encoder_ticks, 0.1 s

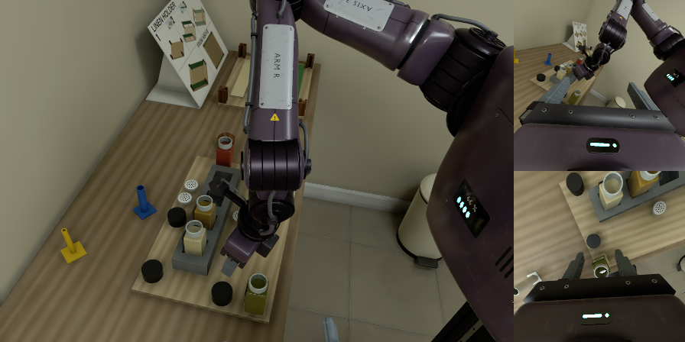R joints 106 36 -128 123 -67 -16 33, 398 -186 156, 19 -15 -97, -63 -78 0, 58. L joints 26 52 -20 113 -67 41 -112, 395 69 370, -18 -97 -16, -90 9 44, 110. Torso joints 820. Camera 473 238 805, -16 -70 -70, -99 16 7
3259,2453,594,3452,1286,1868,2419,58,2340,2638,1816,3335,1286,2515,770,110,820

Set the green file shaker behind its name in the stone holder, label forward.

3237,2412,580,3523,1307,1774,2358,58,2341,2638,1816,3334,1286,2515,771,110,819
